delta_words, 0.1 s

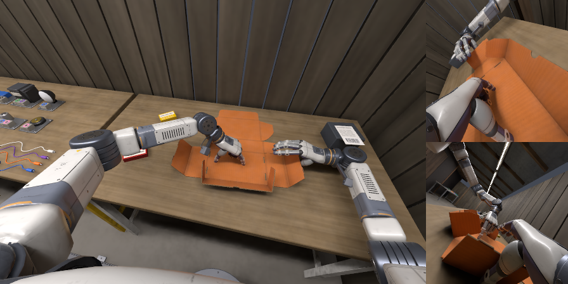R 279 535 390, -72 67 17, -65 -74 15, 96, tips 15 -14 122, 21 106 124, 3 106 125, -13 107 121, -28 101 104. L 74 579 412, 1 100 1, -99 1 13, 72, tips 15 14 122, 15 -103 124, 6 -43 74, -10 -40 66, -22 -39 59. Base. Camera 592, 0 74 67, 100 0 0

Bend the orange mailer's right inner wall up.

R left 3 up 1 away 3 tipaway 0t500503501i500499500m500500500r500500500l499503498 L left 3 down 16 near 1 tipnear 1 tipleft 1 close 15t501494501i502511503m500500500r500500500l500500500
